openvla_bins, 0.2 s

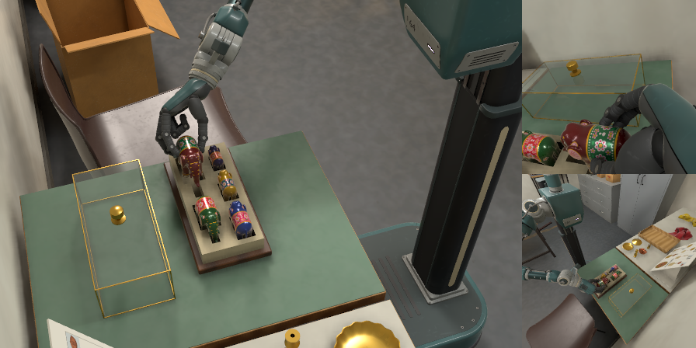R -142 -50 1367, 19 98 -4, -96 18 -20, 33, tips 15 24 124, 24 71 125, 6 72 125, -10 43 56, -22 42 51. Base. Camera 1079, 0 -67 -74

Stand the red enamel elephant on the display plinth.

128 131 130 126 127 127 47 128 128 128 128 128 128 128 128 128 128 128 128 128 128 128 128 128 128
